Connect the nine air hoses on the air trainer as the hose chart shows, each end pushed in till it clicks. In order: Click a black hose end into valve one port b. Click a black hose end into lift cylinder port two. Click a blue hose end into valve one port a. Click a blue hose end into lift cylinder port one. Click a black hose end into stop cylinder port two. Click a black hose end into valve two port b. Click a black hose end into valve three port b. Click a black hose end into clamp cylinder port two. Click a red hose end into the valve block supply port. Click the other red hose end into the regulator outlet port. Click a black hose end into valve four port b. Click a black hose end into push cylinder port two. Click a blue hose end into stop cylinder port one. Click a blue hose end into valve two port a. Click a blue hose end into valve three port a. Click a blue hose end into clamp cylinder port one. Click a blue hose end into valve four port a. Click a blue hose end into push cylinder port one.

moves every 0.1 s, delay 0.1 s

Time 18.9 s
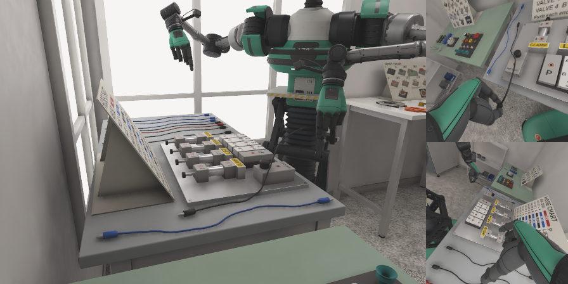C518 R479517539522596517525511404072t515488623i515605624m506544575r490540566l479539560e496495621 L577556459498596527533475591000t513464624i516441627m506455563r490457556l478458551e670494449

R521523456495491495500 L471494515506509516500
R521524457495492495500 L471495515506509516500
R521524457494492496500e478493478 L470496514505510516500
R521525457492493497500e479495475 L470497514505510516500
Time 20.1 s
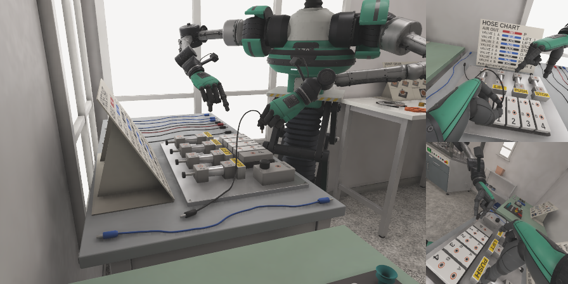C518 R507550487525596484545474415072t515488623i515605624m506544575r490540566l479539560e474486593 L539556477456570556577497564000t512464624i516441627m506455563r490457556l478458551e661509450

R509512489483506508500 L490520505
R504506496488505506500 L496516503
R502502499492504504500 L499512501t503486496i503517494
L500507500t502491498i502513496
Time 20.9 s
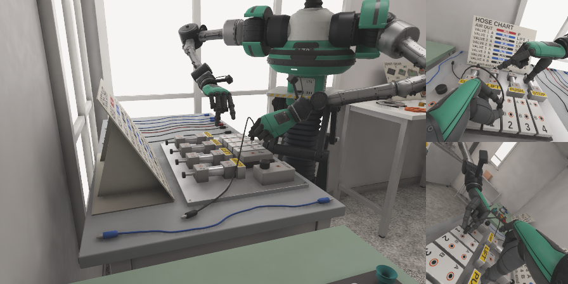C518 R510555482512591460541459419072t515488623i515605624m506544575r490540566l479539560e475487594 L535565478454567559579500562001t512465625i516442627m506455563r490457556l478458551e658514451

hold
hold
L499500498501500496500
L498500496502500491500e487483490
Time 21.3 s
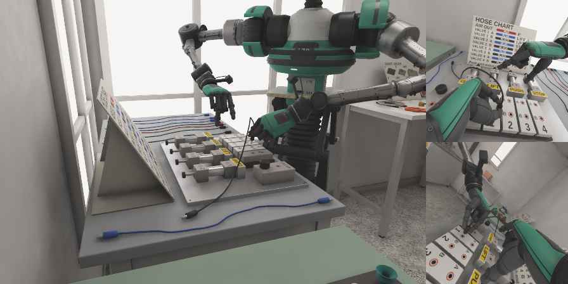C518 R510555482512591460541459419072t515488623i515605624m506544575r490540566l479539560e475487594 L535565478454567559579500562001t512465624i516442627m506455564r490457556l478458551e657513451

L497499495502500489500t503487496e483479488
L497500496502500490500e485481490
L499502498501500494500t503488497
L500503500
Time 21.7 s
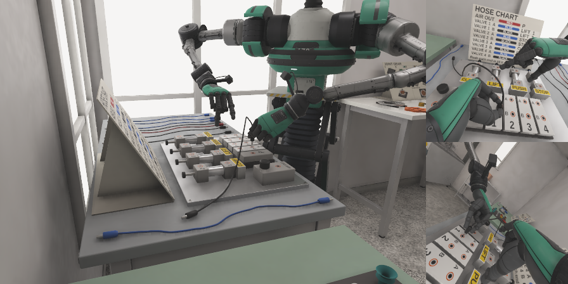C518 R510555482512591460541459419072t515488623i515605624m506544575r490540566l479539560e475487594 L534565477464571561578487562001t512464624i516441627m506455564r490457556l478458551e652506447

L501503500
hold
L500500500
hold
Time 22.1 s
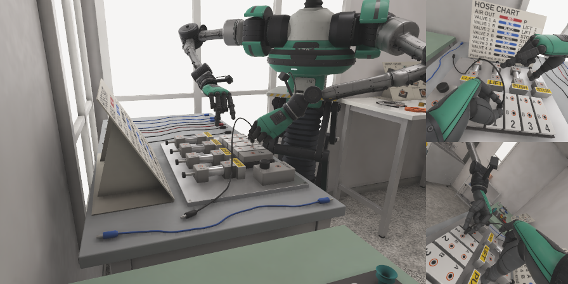C518 R510555482512591460541459419072t515488623i515605624m506544575r490540566l479539560e475487594 L535566477464571561578486562001t512464625i516441627m506455564r490457556l478458551e652507447

hold
L500500500
hold
hold
hold
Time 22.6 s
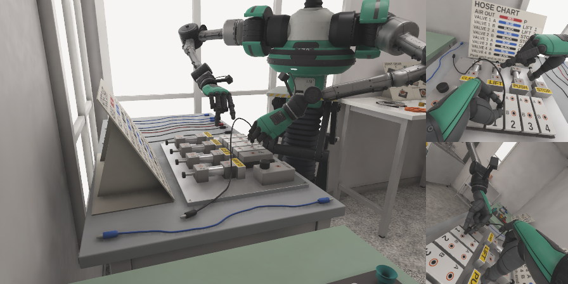C518 R510555482512591460541459419072t515488623i515605624m506544575r490540566l479539560e475487594 L534566477464571561578486562001t512464625i516441627m506455564r490457556l478458551e651507447

hold
L500502500
L500504500
L500504501
L500502501
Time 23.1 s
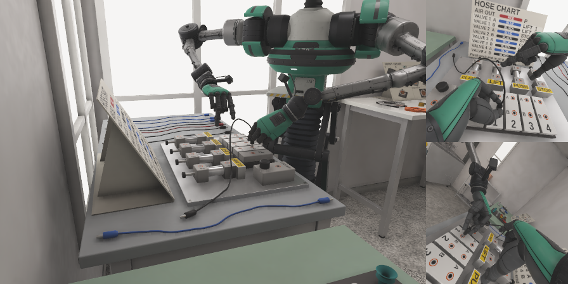C518 R510555482512591460541459419072t515488623i515605624m506544575r490540566l479539560e475487594 L534567477464571561578486562001t512465625i516441627m506455564r490457556l478458551e651508447

L500502500
hold
hold
Lt503486496i501513496
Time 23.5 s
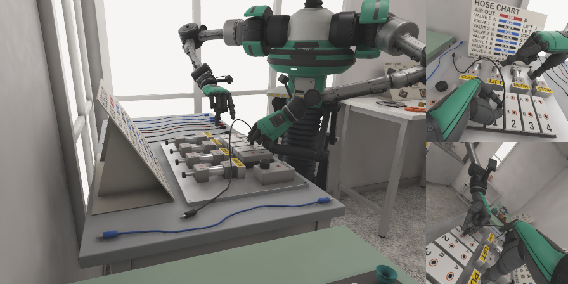C518 R510555482512591460541459419072t515488623i515605624m506544575r490540566l479539560e475487594 L534568477464571561578487562001t512465625i516441627m506455564r490457556l478458551e651508447

L500501500t504484495i502515495m500500499
Lt504482494i502517494
Lt504481493i503519493
L501501500t503479492i503520492
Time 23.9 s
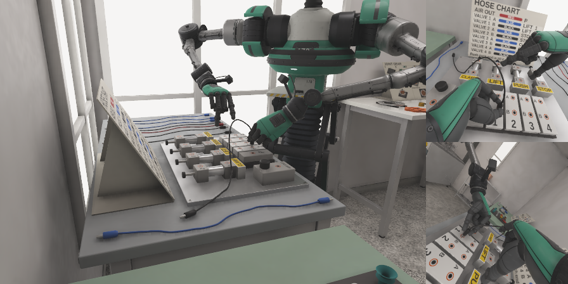C518 R510555482512591460541459419072t515488623i515605624m506544575r490540566l479539560e475487594 L534568477464571561578487562001t513464625i516441627m506455563r490457556l478458551e651508447

Li503521492
hold
hold
hold
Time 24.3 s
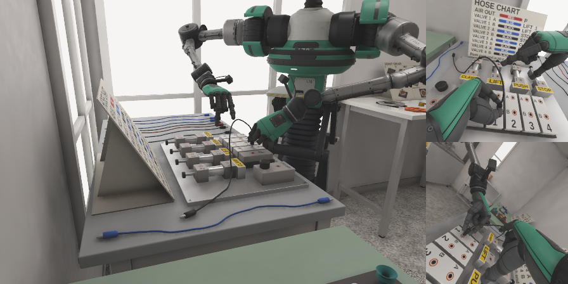C518 R510555482512591460541459419072t515488623i515605624m506544575r490540566l479539560e475487594 L534568477464571561578487562000t512464624i515441627m506455563r490457556l478458551e651508447

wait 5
L501502500
L501502501499500500500t504472488i505529488
L501503500t505471487i506530487
L501503500t505471486i506531486
L501504500t505471487
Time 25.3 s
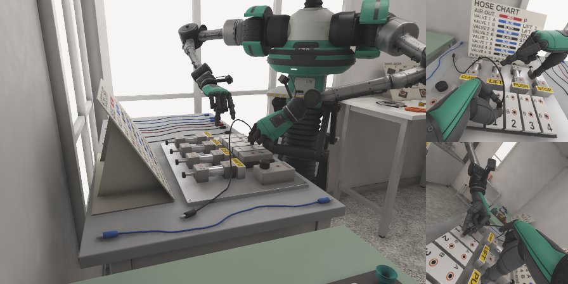C518 R510555482512591460541459419072t515488623i515605624m506544575r490540566l479539560e475487594 L534568477464571560578488562000t512463624i516441627m506455563r490457556l478458551e652508448

hold
L501505500
hold
L502506500
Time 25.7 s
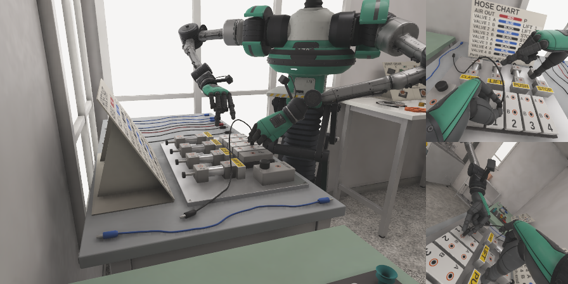C518 R510555482512591460541459419072t515488623i515605624m506544575r490540566l479539560e475487594 L535569477464571560578488562000t512463624i516441627m506455563r490457556l478458551e652509448

L502506500
hold
hold
L501505500
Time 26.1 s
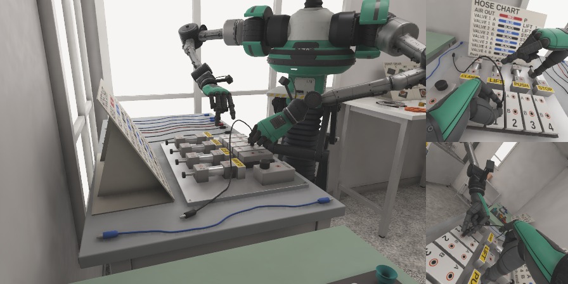C518 R510555482512591460541459419072t515488623i515605624m506544575r490540566l479539560e475487594 L535569477463571560578488562000t512463624i516441627m506455563r490457556l478458551e652509448

hold
hold
hold
hold
hold
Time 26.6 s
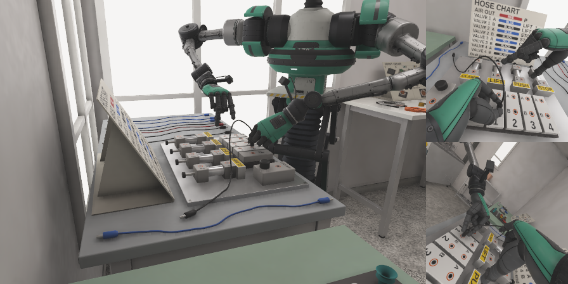C518 R510555482512591460541459419072t515488623i515605624m506544575r490540566l479539560e475487594 L535569477463571560578488562000t512463624i516441627m506455563r490457556l478458551e652509448

L501505501t505470486
Lt505469485i506532484
L501507501t505468485
L502509501i506533484
L503511500
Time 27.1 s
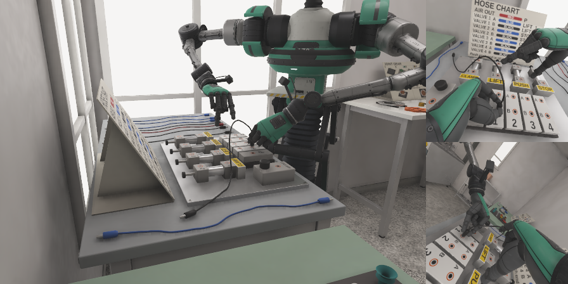C518 R510555482512591460541459419072t515488623i515605624m506544575r490540566l479539560e475487594 L534569477463571560578488562000t513463624i516442627m506455563r490457556l478458551e652509448

L503512500
L503513500t506470487i506534483
L502511501
L503511501
